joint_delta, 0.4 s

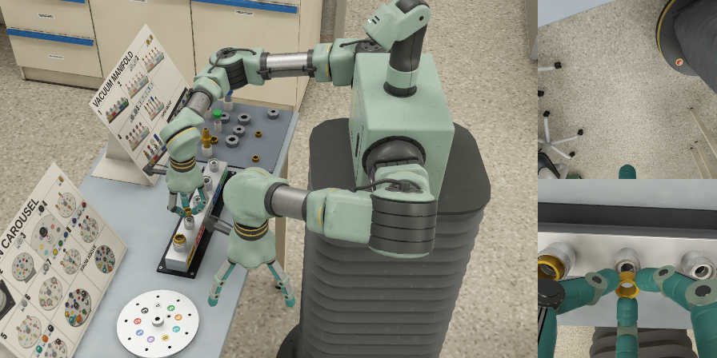R joints 79 16 -88 91 -136 108 -10, 499 -29 964, 0 0 -100, -65 -76 0, 16, tips 0 -16 146, 14 8 146, -14 8 146. L joints -9 126 11 130 -84 80 -72, 326 360 1162, 0 0 -100, 0 -100 0, 142, tips 0 82 147, 71 -41 147, -71 -41 147. Torso joints 456. Base. Camera 298 1178 2190, 0 -73 -68, -100 -1 1

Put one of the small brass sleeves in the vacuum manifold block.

R478497501486485492542485t500504498i494496497m506497498 B500500500
